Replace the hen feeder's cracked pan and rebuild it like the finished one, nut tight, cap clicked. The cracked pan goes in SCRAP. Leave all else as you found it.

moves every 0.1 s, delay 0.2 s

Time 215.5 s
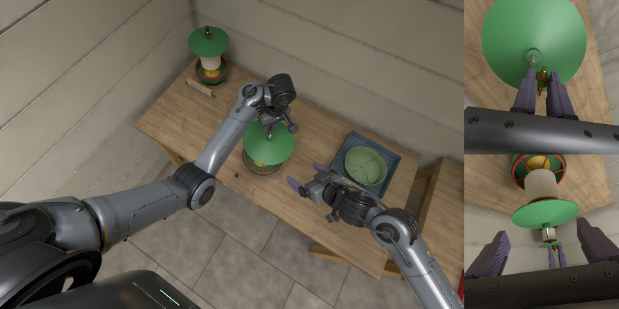C569 R558672296468571563411500455094e605613182 L534672337500600500407500464019e475631277

hold
hold
hold
L500501500
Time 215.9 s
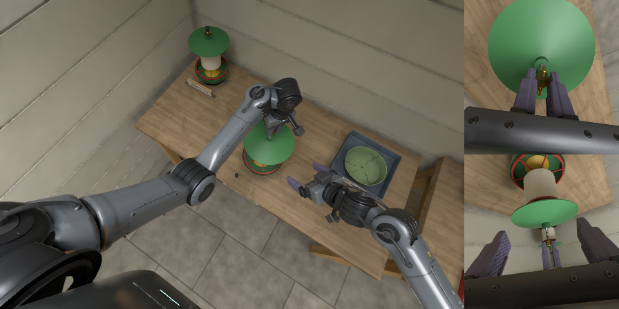C569 R557672296468570563411500455094e605613182 L537676337500600500407500463019e475630279

L500503501
L500504501
L500505501
L499504500
hold
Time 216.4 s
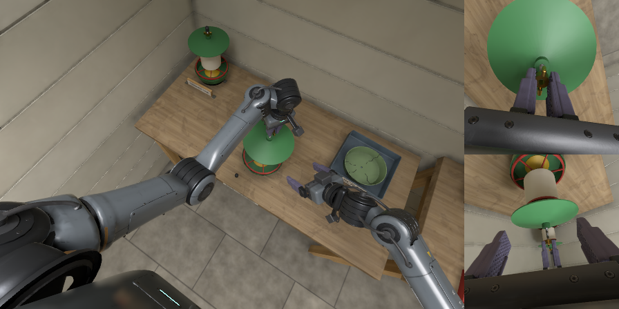C569 R557672296468570563411500455094e605613182 L537677337500600500407500463019e474630279

L500500499
L501501498
L501502499
L500503501
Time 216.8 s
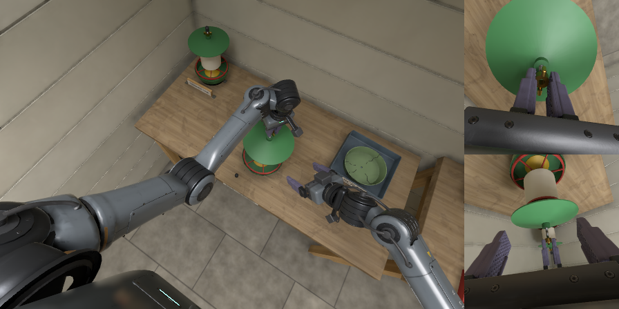C569 R557672296468571563411500455094e605613182 L537678337500600500407500463019e474630279

hold
L500501501
L500500500
hold
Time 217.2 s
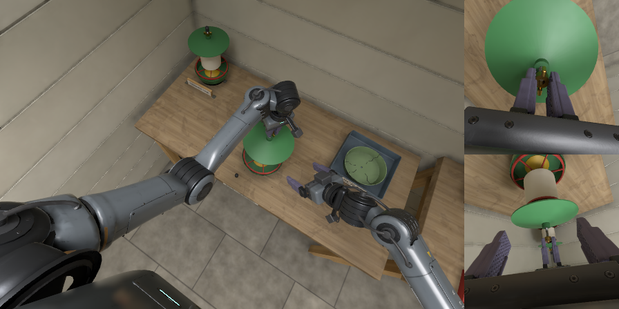C569 R557672296468571563411500455094e605613182 L537679337500600500407500463019e474630279

L500501500
L500507500
L500513500
L500515500
L500514500500503499500
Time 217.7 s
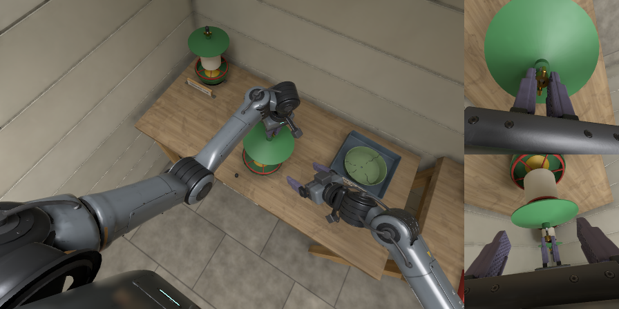C569 R557672296468571563411500455094e605613182 L537680337500600500407500463019e473631280

L500508500500523499500e499495509
L500503500501544500500
L500502500501554500500
L500502500500556500500
